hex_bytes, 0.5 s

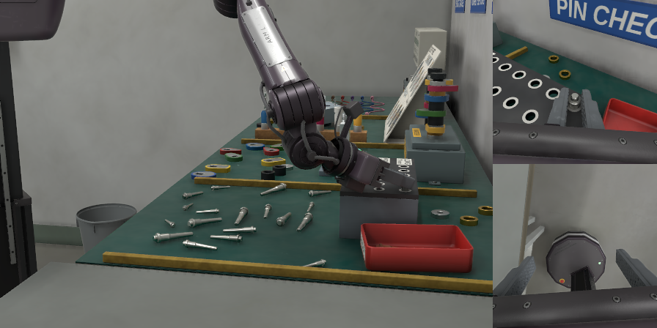R -489 307 807, 0 100 0, -99 0 -13, 110. L 280 296 1113, 88 38 28, 29 2 -96, 17. Base. Camera 1311, 0 23 97, 100 1 0

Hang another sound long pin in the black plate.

8008008008008008000007E87FF808805804804B57800800800
